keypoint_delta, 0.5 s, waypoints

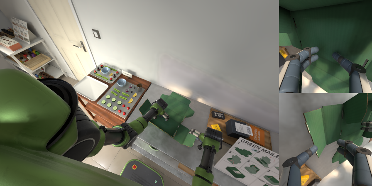R 417 877 256, -20 86 46, -70 -46 55, 50, tips 0 -30 144, 12 38 146, -12 38 146. L 217 923 425, 48 86 -16, -64 48 60, 35, tips 0 26 145, 12 -26 147, -12 -26 147. Base. Head 29 53. Camera 1814, 0 80 60, 100 0 0

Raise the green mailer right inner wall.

R502539501504504496492495506t500492501i500500500m500500500 L498514501483513512519484479t500528502i500500500m500500500 B500500500
